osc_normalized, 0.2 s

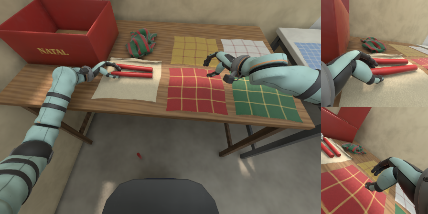R 573 -183 907, 27 35 -90, 93 16 34, 31, tips 13 17 104, 17 62 105, 4 62 105. L 646 202 818, 2 -85 -53, -100 3 -9, 30, tips 13 -18 105, 17 -60 106, 3 -60 106. Base. Head 0 46. Camera 189 0 1264, 51 0 -86, 0 -100 0

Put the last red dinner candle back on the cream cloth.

[0.000, 0.000, 0.000, 0.000, 0.000, 0.000, 0.22, 0.000, 0.000, 0.000, 0.000, 0.000, 0.000, 0.000, 0.000, 0.000, -0.061, 0.018, 0.164, 0.000, 0.000, 0.000, 0.27, 0.000, 0.000, 0.000, 0.000, 0.000, 0.000, 0.000, 0.000, 0.000, 0.000, 0.000, 0.000, 0.000, 0.000]
